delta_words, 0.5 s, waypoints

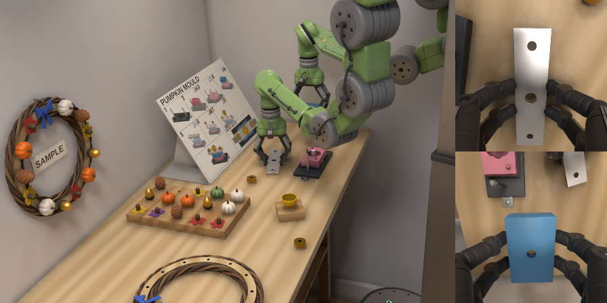R 207 693 1671, 0 100 0, -92 0 40, 51, tips 18 -33 146, 18 34 146, -18 34 146, -18 -33 146. L 72 804 1552, 0 100 0, -99 0 15, 34, tips 18 25 146, 18 -25 146, -18 -25 146, -18 25 146. Base. Camera 818, -4 44 90, 100 9 0

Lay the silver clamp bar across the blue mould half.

R left 12 up 12 near 20 close 15t500512497i500481495m500480495r500519495 L left 7 up 75 near 4 cw 3 close 15t500483494i500525491m500523492r500477492 B500500500
